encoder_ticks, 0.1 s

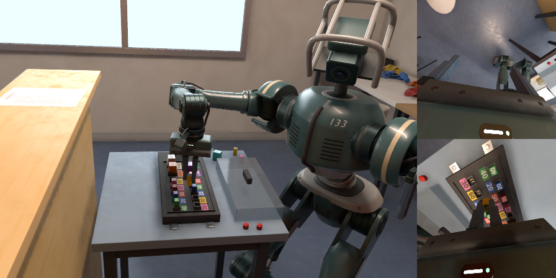R joints 93 43 -78 103 -85 103 16, 450 -177 106, 0 0 -100, 71 -71 0, 13. L joints -11 126 26 91 126 -99 16, 392 408 262, 0 0 -100, 0 -100 0, 110. Torso joints 254. Base. Camera 1020 497 620, -62 -66 -41, -75 66 6
3106,2532,1158,3220,1083,3217,2232,13,1917,3479,2349,3087,3479,917,2235,110,254,0,0,2048

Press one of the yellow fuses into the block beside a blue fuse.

3087,2512,1152,3243,1069,3200,2169,0,1917,3478,2349,3089,3478,918,2236,110,253,0,0,2048
